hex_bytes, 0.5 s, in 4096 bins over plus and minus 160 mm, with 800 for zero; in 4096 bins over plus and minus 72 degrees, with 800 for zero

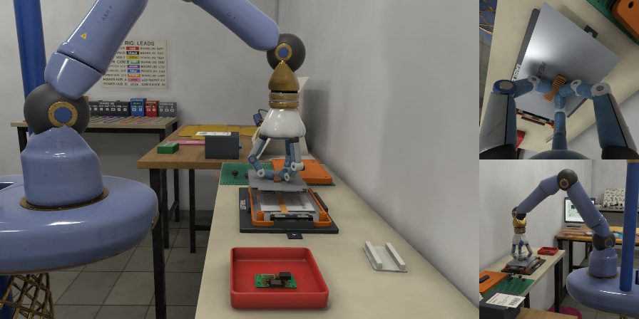R 87 198 700, 0 100 1, 100 0 1, 8, tips 0 -20 132, 6 5 133, -6 5 132. Base. Camera 1047, 0 22 98, 100 -1 0

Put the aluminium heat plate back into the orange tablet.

5788848DD800800800FFF800800800800800800800800800800800800
